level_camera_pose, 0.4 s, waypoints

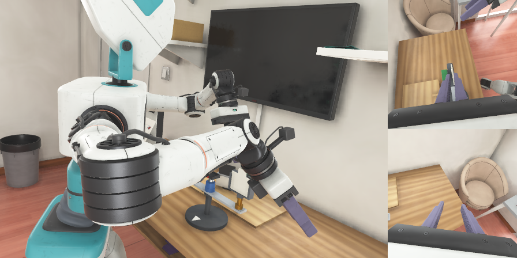R 277 347 575, 66 74 10, 15 0 -99, 54. L 174 315 861, 28 90 -33, -78 1 -63, 12. Base. Camera 600, 2 26 97, 100 -9 0
R569587394566574510515500401054 L543579465528590467422501437012 B500500500

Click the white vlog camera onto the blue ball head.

L546578482555581478450510414052
